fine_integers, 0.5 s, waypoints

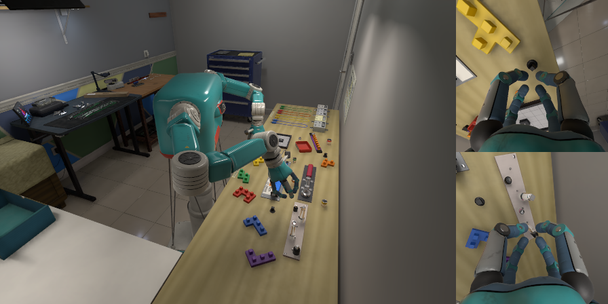R 424 -402 168, 45 -13 -88, 20 -95 24, 22, tips 0 -18 123, 17 0 123, 0 17 123, -18 0 123. L 320 143 56, 0 0 -100, -100 -6 0, 21, tips 0 17 123, 17 0 123, 0 -17 123, -17 0 123. Base. Camera 275 -1084 745, -8 85 -52, 100 9 -2
42405,-40224,16772,28528,3696,6551,2165,0,-1757,12302,1727,0,12314,0,1748,12337,-1800,0,12335,31959,14317,5551,-22897,21473,-42,2065,0,1741,12317,1714,0,12314,0,-1664,12297,-1714,0,12316,0,0,0

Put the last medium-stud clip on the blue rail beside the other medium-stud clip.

42406,-40232,16762,28529,3696,6548,2222,0,-1722,12267,1739,0,12322,0,1736,12340,-1785,0,12361,31459,13601,1945,-22990,21371,-32,2083,0,1817,12238,1749,0,12328,0,-1699,12311,-1748,0,12330,0,0,0
